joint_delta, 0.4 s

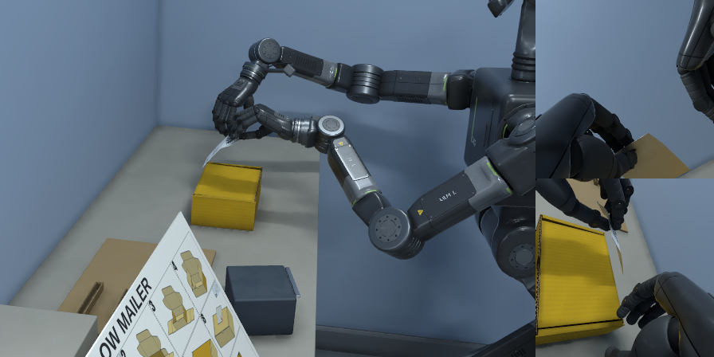R joints 83 28 -57 55 87 -74 -35, 656 -178 979, 2 3 -100, 57 82 3, 34, tips 15 22 125, 21 71 125, 4 71 125, -12 73 122, -27 74 109. L joints 48 -1 -49 90 -41 -62 59, 643 -40 1016, 82 1 -57, -57 -1 -82, 0, tips 15 -43 123, 21 -54 125, 4 -55 124, -12 -51 121, -28 -53 110. Torso joints 262. Base. Camera 490 1449 1502, 4 -93 -37, -99 -8 8

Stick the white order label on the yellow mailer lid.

R500500500500500500500501t500500500i500500500m500499500r500500500l500500500 L492501487478476506533500t501494498i500505498m500502499r500500500l500499500 B500500500
